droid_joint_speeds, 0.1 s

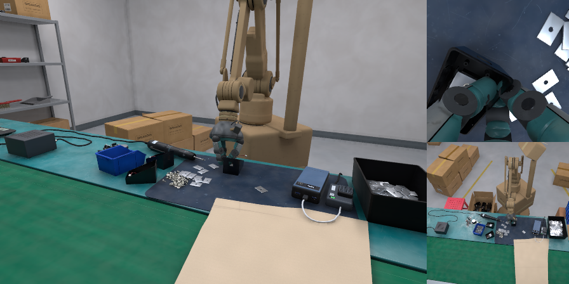R joints -44 28 163 4 69 82, 341 322 40, 21 30 -93, 78 -62 -2, 1, tips 0 -12 120, 9 5 120, -8 5 119. Torso joints 5. Camera 656 980 342, -37 -87 -32, -92 38 2

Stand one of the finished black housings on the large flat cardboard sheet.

[0.00, -0.30, -0.30, 0.00, 0.00, 0.00, 1.00, 0.000, 0.000, 0.000, 0.000, 0.000, 0.000, 0.000, 0.000, 0.000, 0.000]
